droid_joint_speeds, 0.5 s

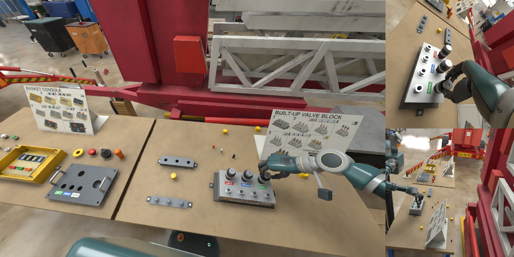R joints 76 84 -100 112 114 -45 -64, 398 -265 149, 2 0 -100, 28 96 1, 24, tips 14 26 124, 24 65 126, 6 65 126, -11 43 56, -22 42 51. Torso joints 830. Base. Camera 129 9 698, 64 13 -76, 19 -98 0

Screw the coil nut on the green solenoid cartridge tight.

[0.25, -0.58, -0.17, -0.50, 0.18, -1.16, -1.55, 0.69, 0.002, 0.001, 0.000, 0.000, 0.009, -0.002, 0.000, 0.012, -0.002, 0.000, -0.002, 0.008, -0.002, 0.000, 0.005, -0.002, 0.000, 0.000, -0.002]
